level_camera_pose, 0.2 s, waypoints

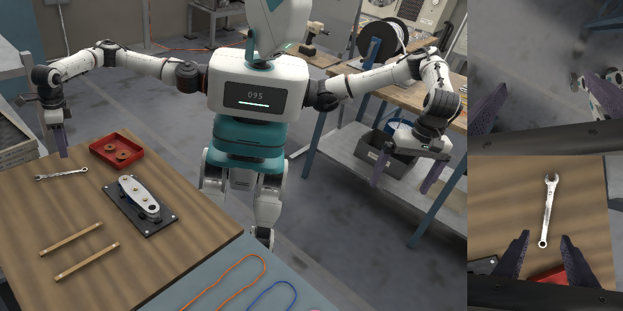R -499 736 921, 0 100 -1, -35 1 93, 51. L 518 604 704, 0 100 0, -99 0 11, 128. Base. Camera 845, 6 61 79, 100 -9 0
R375684480500600499465501593051 L629651426500600500401500511128 B500500500

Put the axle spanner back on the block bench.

R380675482500600500465500594081
